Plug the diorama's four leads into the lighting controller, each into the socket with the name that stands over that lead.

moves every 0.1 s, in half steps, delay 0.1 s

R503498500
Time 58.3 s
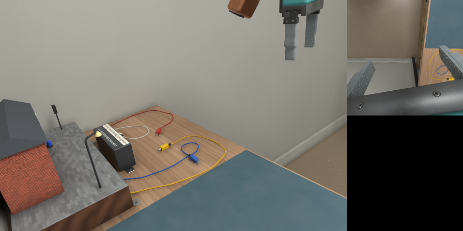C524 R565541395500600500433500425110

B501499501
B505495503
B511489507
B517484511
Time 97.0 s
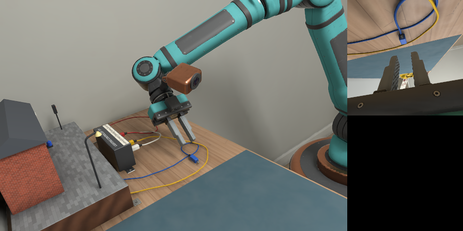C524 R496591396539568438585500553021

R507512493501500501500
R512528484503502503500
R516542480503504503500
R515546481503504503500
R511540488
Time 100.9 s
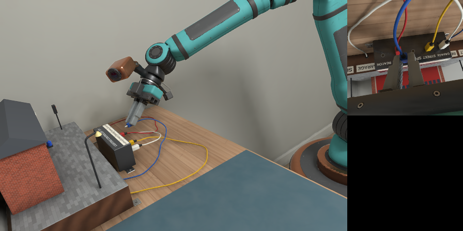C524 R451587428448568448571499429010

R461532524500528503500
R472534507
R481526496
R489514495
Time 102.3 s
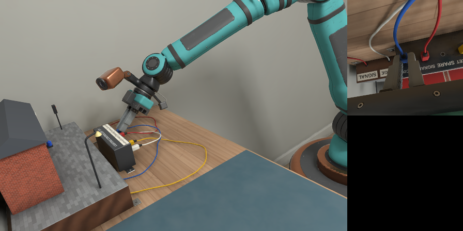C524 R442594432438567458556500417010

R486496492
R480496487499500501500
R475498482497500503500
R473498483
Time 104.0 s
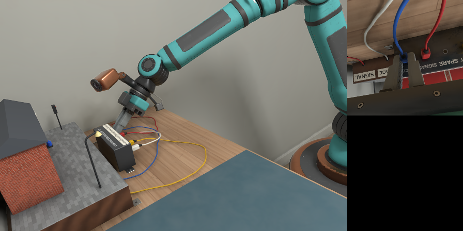C524 R438594430439567458556500417010

R501498501500500500511
hold
hold
hold
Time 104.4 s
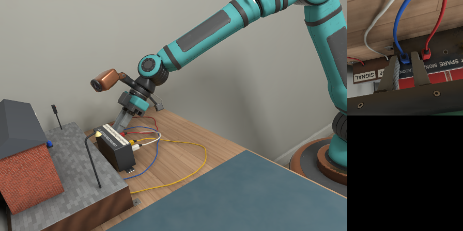C524 R438594430439567458556500417021

R507486504
R514472508
R529452519
R549434532501500499500
R567426546
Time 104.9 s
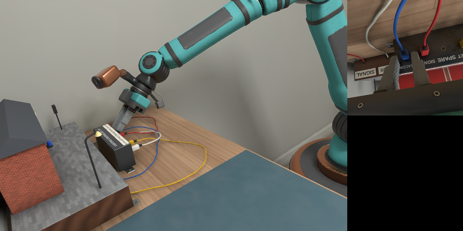C524 R440591432439567458556500417021

R580426553503500497500
R574440550503500497500
R561454540
R539472528503500497500
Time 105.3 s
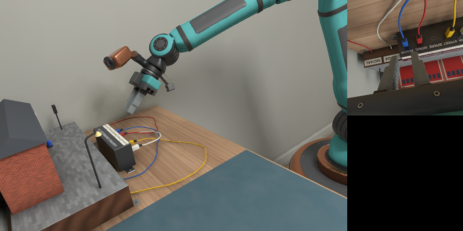C524 R453579440439568459556500417021

R522484515
hold
hold
hold
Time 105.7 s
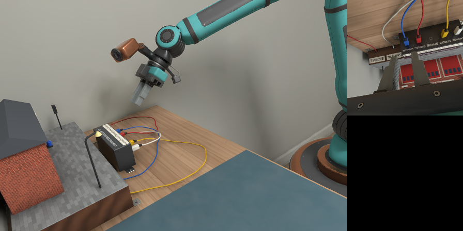C524 R456576443440569460556500417021

hold
hold
hold
hold
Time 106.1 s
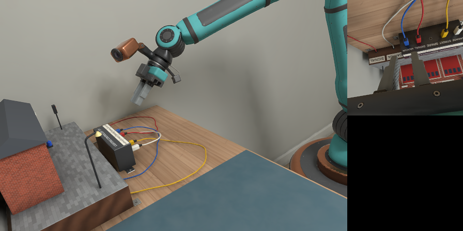C524 R456576442440569460556500417021

hold
hold
hold
hold
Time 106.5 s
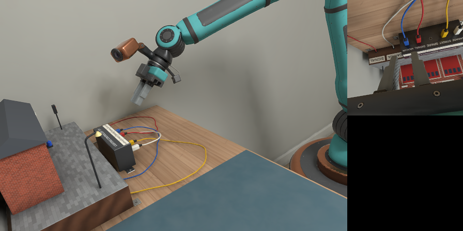C524 R456576442440569460556500417021

done
